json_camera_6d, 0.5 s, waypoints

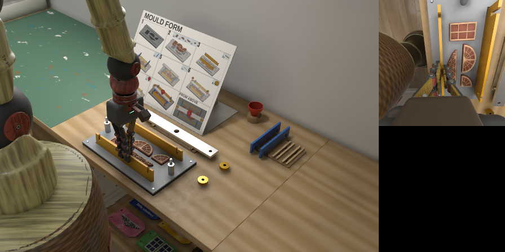R -179 77 1194, -6 83 55, 68 -38 63, 5. Base. Camera 834, 1 -80 -60
{"arm": {"position": [-0.179, 0.077, 1.194], "rotation": [-0.735, -0.411, 0.539, 0.675, -0.376, 0.635], "gripper": 0.005}, "base": [0.000, 0.000, 0.000]}

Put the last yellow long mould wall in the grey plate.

{"arm": {"position": [-0.181, 0.081, 1.195], "rotation": [-0.735, -0.416, 0.536, 0.678, -0.433, 0.594], "gripper": 0.000}, "base": [0.000, 0.000, 0.000]}
